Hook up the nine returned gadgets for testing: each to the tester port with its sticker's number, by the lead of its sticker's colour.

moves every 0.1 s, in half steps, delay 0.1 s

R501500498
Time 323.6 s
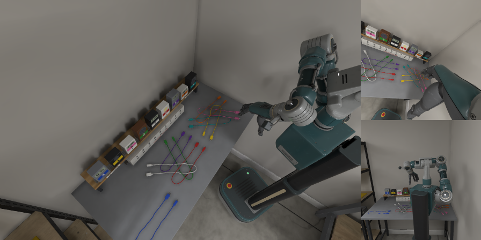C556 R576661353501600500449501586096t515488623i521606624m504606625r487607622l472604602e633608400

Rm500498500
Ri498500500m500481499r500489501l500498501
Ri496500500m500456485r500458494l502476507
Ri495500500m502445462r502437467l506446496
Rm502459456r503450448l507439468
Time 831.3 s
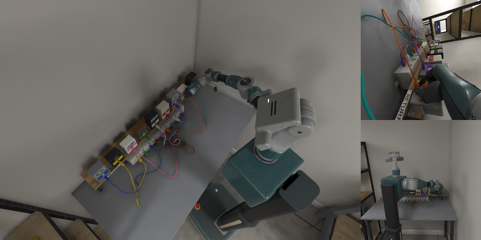C556 R515749468441577524450489414000t520541623i516561626m507545563r490543556l478542551e593678418

hold
hold
R500498496
hold
hold
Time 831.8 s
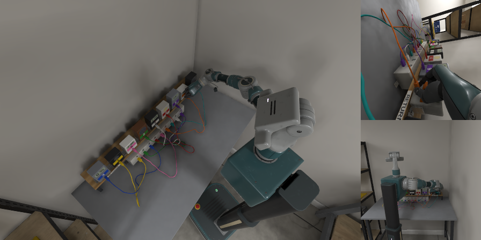C556 R515749468441577524450489414000t520541623i515561626m507545563r490543556l478542551e594678418

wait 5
Rt500521491i505473489
Rt500506498i501492498
Rt500499500i500501500
Rt500499500i500501500
Rt500498500i500501500
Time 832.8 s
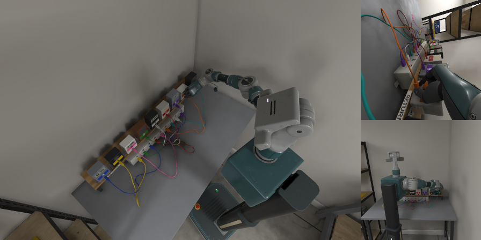C556 R515749468441577524450489414001t520539623i515564627m507545563r490543556l478542551e594678418

Rt500498500i500501500
Rt500497499i500502499
hold
Rt498498500i500500499m500500502r500499502l500499501
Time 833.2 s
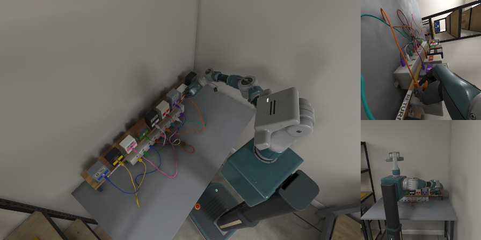C556 R515749468441577524450489414004t520536623i515565626m507545563r490543556l478542551e594678418

Rt497497501i500498500m500500504r500498505l500499503
R502498494t496497502i500497500m500499504r500499504l500499503
R507500488506504500500m499499507r500497504l501498506
R511502478510510502500r500498504l501499504
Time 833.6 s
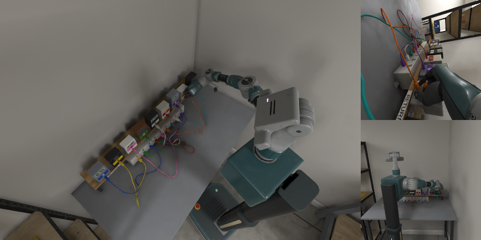C556 R515749467441577526449490415006t517533624i515563626m507544568r490541561l478540555e597677418

R519502469514514503500t499499500m500500505l501499504
R520504465516514502500m500500502r500500502l500500502
R520504467517514500500m500500502r500500502
R513504473513510501500t499500500l500500501
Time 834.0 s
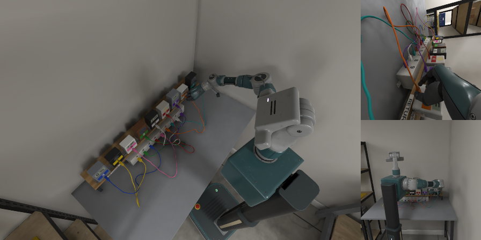C556 R520750462444572540440498420006t516532624i515563626m506543573r490540564l479539559e613672419

R507502483506506500500
Rm500500501r500501501
R499498497
hold
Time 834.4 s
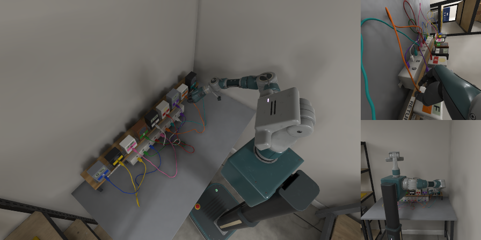C556 R521751460445571544438501421006t515532624i515563626m506543574r490540566l479539560e616671419

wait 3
R500498496
hold
hold
R501498498502500501500
R500498500504502506500
R502500501505504509500
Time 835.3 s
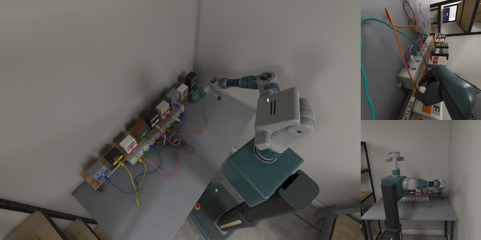C556 R521751460445570544438501421006t515532624i515563626m506543574r490540566l479539560e617672419

R502502501505504509500
R499500504508504507500
R497502501507502505500
R498500499503502503500
